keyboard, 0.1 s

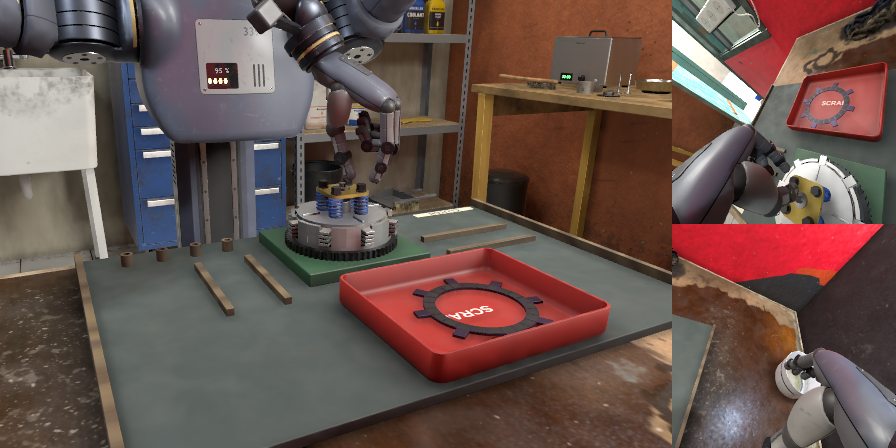R -342 -29 505, 0 100 0, 1 0 -100, 96, tips 15 -12 123, 21 106 124, 4 106 125, -13 107 122, -28 104 102. L 34 150 663, 0 100 0, -96 0 27, 6, tips 15 -32 124, 15 -62 126, 6 -44 74, -10 -41 66, -21 -39 59. Camera 268, 1 31 95, 100 -2 0

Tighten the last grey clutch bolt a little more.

L> f2 e3
